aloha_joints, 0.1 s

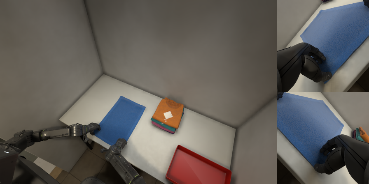R joints 43 37 -83 109 10 -66 72, 455 -73 15, 3 1 -100, 98 20 3, 33, tips 12 17 104, 17 62 106, 3 62 105, -11 63 102, -23 64 92. L joints 19 41 -52 112 12 -61 48, 456 144 15, 2 -1 -100, -98 20 -3, 33, tips 12 -16 104, 18 -62 105, 3 -62 105, -10 -62 102, -24 -65 92. Torso joints 781. Base. Camera 220 -365 1069, 54 31 -78, 49 -87 -1
[0.328, 0.722, -0.904, 1.947, 0.215, -1.068, 0.835, 0.41, 0.012, -0.016, 0.104, 0.018, -0.062, 0.105, 0.003, -0.062, 0.105, -0.010, -0.062, 0.102, -0.024, -0.065, 0.092, 0.743, 0.644, -1.441, 1.897, 0.183, -1.144, 1.249, 0.41, 0.012, 0.017, 0.104, 0.017, 0.062, 0.106, 0.003, 0.062, 0.105, -0.011, 0.063, 0.102, -0.023, 0.064, 0.092, 0.781, 0.000, 0.000, 0.000]

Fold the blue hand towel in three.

[0.332, 0.715, -0.906, 1.935, 0.215, -1.063, 0.832, 0.34, 0.013, -0.022, 0.104, 0.018, -0.059, 0.105, 0.003, -0.061, 0.105, -0.010, -0.057, 0.102, -0.023, -0.060, 0.092, 0.742, 0.641, -1.442, 1.888, 0.182, -1.137, 1.249, 0.34, 0.013, 0.022, 0.104, 0.017, 0.059, 0.105, 0.003, 0.060, 0.105, -0.010, 0.057, 0.102, -0.023, 0.059, 0.092, 0.781, 0.000, 0.000, 0.000]
